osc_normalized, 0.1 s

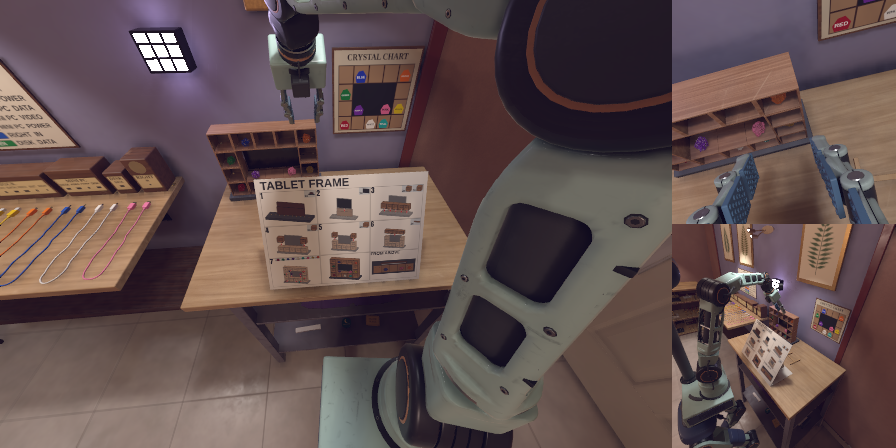R 570 233 355, 57 9 -82, 16 -99 0, 51. Base. Camera -1 137 587, 67 2 -74, 3 -100 0

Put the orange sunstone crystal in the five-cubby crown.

[-0.013, -0.001, 0.012, 0.000, 0.000, 0.000, 0.27, 0.000, 0.000, 0.000]
